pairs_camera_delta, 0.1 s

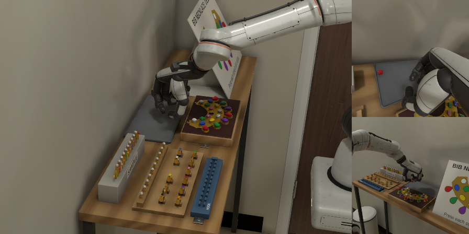R -25 -4 1711, -13 91 40, -59 -39 71, 6, tips 24 47 154, 25 87 157, 9 62 105, -14 57 94, -31 56 84. Base. Camera 1685, 4 -89 -46

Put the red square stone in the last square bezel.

position x=-41 y=+22 z=-12 rotation rx=-1.2 ry=+12.7 rz=+8.3 thumb thumb_x=+0 thumb_y=+0 thumb_z=+0 index index_x=+0 index_y=+0 index_z=+0 middle middle_x=+0 middle_y=+0 middle_z=+0 ring ring_x=+0 ring_y=+0 ring_z=+0 little little_x=+1 little_y=+0 little_z=-1 | base forward=+0 left=+0 turn_left=+0.0
